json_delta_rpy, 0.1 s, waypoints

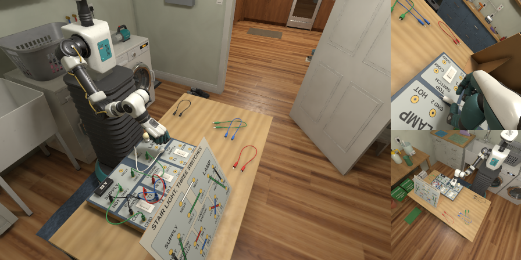R 599 -310 98, 0 -6 -100, 100 9 0, 10, tips 18 29 106, 18 65 107, 6 43 74, -10 40 66, -22 39 59. Base. Camera 1027 -894 830, -29 68 -67, 91 41 3

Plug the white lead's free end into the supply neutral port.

{"arm": {"position": {"x": -1.8, "y": -0.8, "z": -22.0}, "rotation": {"roll": -0.1, "pitch": 0.3, "yaw": -0.7}, "grip": 0.11, "thumb": {"thumb_x": 0.0, "thumb_y": -1.0, "thumb_z": -0.7}, "index": {"index_x": 0.0, "index_y": 0.3, "index_z": -0.4}, "middle": {"middle_x": 0.8, "middle_y": 0.2, "middle_z": 0.0}, "little": {"little_x": 1.0, "little_y": -0.4, "little_z": 0.1}}, "base": {"forward": 0.0, "left": -0.2, "turn_left": 0.0}}
